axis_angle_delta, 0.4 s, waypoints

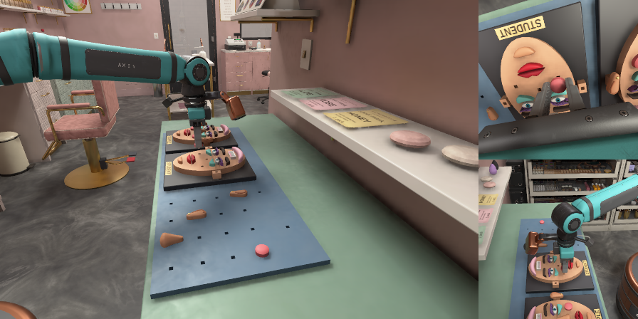R 731 447 89, 0 0 -100, -14 99 0, 26. Camera 802 -376 418, 7 90 -43, 100 -8 -1

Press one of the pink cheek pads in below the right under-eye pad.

position: 0.0 0.0 -2.2; gripper: 0.0
